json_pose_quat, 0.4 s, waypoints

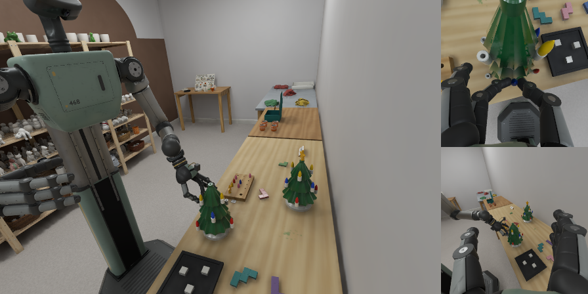R 534 -281 492, 22 97 -11, 97 -23 -3, 126, tips 0 -75 145, 23 74 147, 0 74 147, -23 74 147. L 519 108 148, 53 -6 -84, -9 -100 2, 8, tips 0 13 145, 23 -78 145, 0 -12 146, -23 -89 140. Base. Camera 1010 -387 688, -53 73 -42, 83 55 -9
{"right": {"position": [0.534, -0.281, 0.492], "rotation": [0.423, -0.590, -0.455, -0.514], "gripper": 0.126, "thumb": [0.000, -0.075, 0.145], "index": [0.023, 0.074, 0.147], "middle": [0.000, 0.074, 0.147], "ring": [-0.023, 0.074, 0.147]}, "left": {"position": [0.519, 0.108, 0.148], "rotation": [0.020, 0.960, -0.040, 0.278], "gripper": 0.008, "thumb": [0.000, 0.013, 0.145], "index": [0.023, -0.078, 0.145], "middle": [0.000, -0.012, 0.146], "ring": [-0.023, -0.089, 0.140]}, "base": [0.000, 0.000, 0.000]}

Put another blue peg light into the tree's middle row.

{"right": {"position": [0.533, -0.281, 0.492], "rotation": [0.423, -0.591, -0.456, -0.514]}, "left": {"position": [0.519, 0.108, 0.146], "gripper": 0.000, "thumb": [0.000, 0.011, 0.144], "middle": [0.000, -0.008, 0.145], "ring": [-0.023, -0.090, 0.140]}}
